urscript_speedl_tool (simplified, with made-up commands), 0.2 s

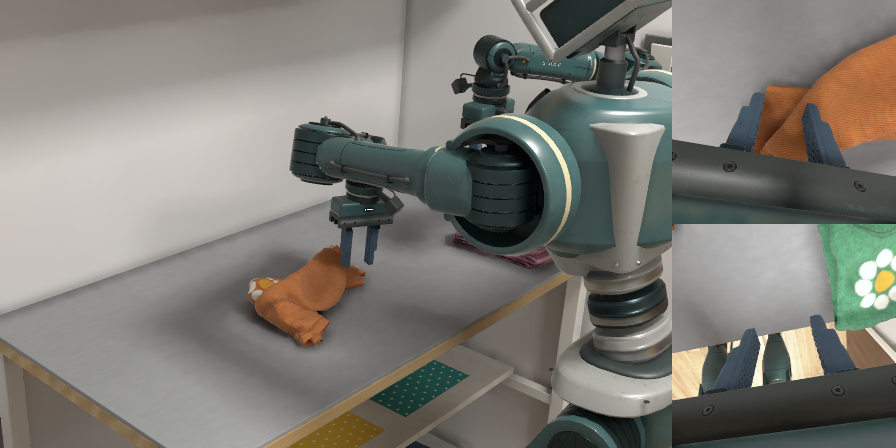R 300 535 1684, 0 100 -1, 67 1 75, 51. L 66 704 1597, -4 100 -3, -90 -5 -43, 38. Base. Camera 1545, 1 37 93, 100 -4 0

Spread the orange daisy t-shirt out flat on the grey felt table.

right: speedl(in_tool([0.000, 0.000, 0.000, 0.00, 0.00, 0.00]), a=5)
right: rq_move(137)
left: speedl(in_tool([-0.029, -0.031, 0.024, 0.00, 0.00, -0.30]), a=5)
left: rq_move(166)
set_base([0.000, 0.000, 0.00])
